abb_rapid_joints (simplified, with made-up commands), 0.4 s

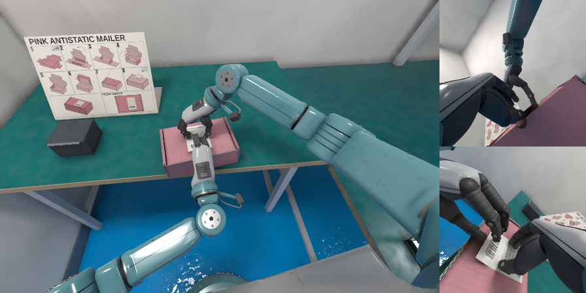R joints 65 19 -54 72 76 -70 -42, 562 -49 89, 4 1 -100, 19 98 2, 41, tips 18 19 125, 21 74 125, 4 74 125. L joints 31 4 -75 89 104 74 -89, 499 -50 104, 89 -1 -46, -46 1 -89, 18, tips 15 -29 123, 21 -62 125, 4 -61 125. Torso joints 297. Base. Head -14 52. Camera 144 -19 546, 60 -15 -78, -25 -97 0
T_ROB_R: MoveAbsJ [64.6,18.7,-53.8,71.9,75.7,-70.0,-42.3], v10, fine, tool0;
T_ROB_R: g_MoveTo 40.6;
T_ROB_R: Set_thumb [18.4,18.7,124.7];
T_ROB_R: Set_index [21.2,74.5,125.3];
T_ROB_R: Set_middle [4.3,74.3,125.2];
T_ROB_L: MoveAbsJ [30.6,3.9,-74.9,89.2,104.0,73.5,-89.0], v10, fine, tool0;
T_ROB_L: g_MoveTo 17.8;
T_ROB_L: Set_thumb [15.4,-28.9,123.5];
T_ROB_L: Set_index [20.9,-62.0,125.2];
T_ROB_L: Set_middle [4.4,-61.4,124.8];
Set_torso [297.5];
Set_base [0.0,0.0,0.0];
Set_head [-14.4,51.6];

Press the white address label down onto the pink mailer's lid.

T_ROB_R: MoveAbsJ [63.9,18.6,-53.6,70.8,76.1,-69.1,-44.0], v20, fine, tool0;
T_ROB_R: g_MoveTo 38.9;
T_ROB_R: Set_thumb [11.3,21.0,123.7];
T_ROB_R: Set_index [21.1,73.9,125.3];
T_ROB_L: MoveAbsJ [30.0,4.1,-75.0,90.4,104.0,73.9,-89.8], v20, fine, tool0;
T_ROB_L: g_MoveTo 15.0;
T_ROB_L: Set_thumb [15.4,-31.7,124.0];
T_ROB_L: Set_middle [4.4,-60.9,124.8];
Set_base [0.0,-0.1,0.0];
